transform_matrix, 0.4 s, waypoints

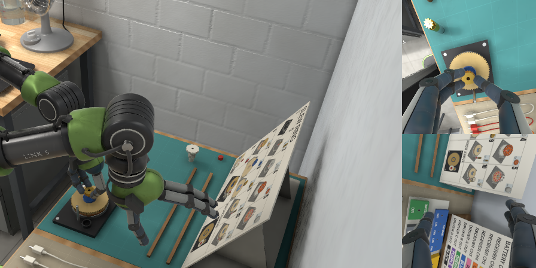R 639 -48 234, 59 19 -78, 75 23 62, 126, tips 0 -75 146, 12 74 147, -12 74 147. L 388 119 68, -2 5 -100, 91 -42 -4, 14, tips 0 17 146, 12 -15 146, -12 -14 146. Camera 736 -551 854, -11 77 -62, 97 23 11
right matrix: -0.303 0.746 0.593 0.639 0.953 0.234 0.192 -0.048 0.004 0.623 -0.782 0.234; gripper: 0.126; thumb: 0.000 -0.075 0.146; index: 0.012 0.074 0.147; middle: -0.012 0.074 0.147
left matrix: 0.423 0.906 -0.019 0.388 0.905 -0.422 0.050 0.119 0.037 -0.038 -0.999 0.068; gripper: 0.014; thumb: 0.000 0.017 0.146; index: 0.012 -0.015 0.146; middle: -0.012 -0.014 0.146

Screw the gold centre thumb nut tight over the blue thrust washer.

right matrix: -0.303 0.746 0.593 0.639 0.953 0.234 0.191 -0.048 0.004 0.623 -0.782 0.234
left matrix: 0.424 0.906 -0.018 0.388 0.905 -0.422 0.051 0.120 0.038 -0.038 -0.999 0.065; gripper: 0.000; thumb: 0.000 0.009 0.143; index: 0.012 -0.009 0.144; middle: -0.012 -0.011 0.146
